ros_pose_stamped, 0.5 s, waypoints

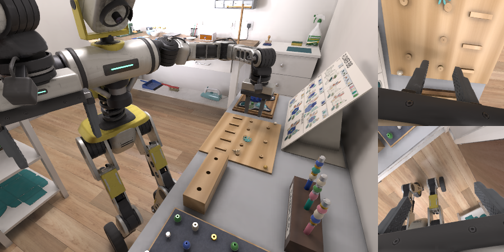R 352 -247 238, 0 0 -100, 0 -100 0, 110. L 385 382 72, 0 0 -100, -97 -24 0, 43. Base. Camera 705 -268 457, -61 57 -56, 68 73 0
right_pose: {position: {x: 0.3519, y: -0.2468, z: 0.2376}, orientation: {x: 1.000, y: -0.001, z: 0.001, w: 0.001}}
right_gripper: {position: 0.1100}
left_pose: {position: {x: 0.3845, y: 0.3818, z: 0.0716}, orientation: {x: -0.789, y: 0.615, z: 0.002, w: 0.002}}
left_gripper: {position: 0.0426}
base: {forward: 0.0000, left: 0.0000, turn_left: 0.000}

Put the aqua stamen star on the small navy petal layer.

right_pose: {position: {x: 0.3520, y: -0.2469, z: 0.2377}, orientation: {x: 1.000, y: -0.001, z: 0.001, w: 0.000}}
left_pose: {position: {x: 0.4326, y: 0.2825, z: 0.0595}, orientation: {x: -0.912, y: 0.411, z: 0.001, w: -0.001}}
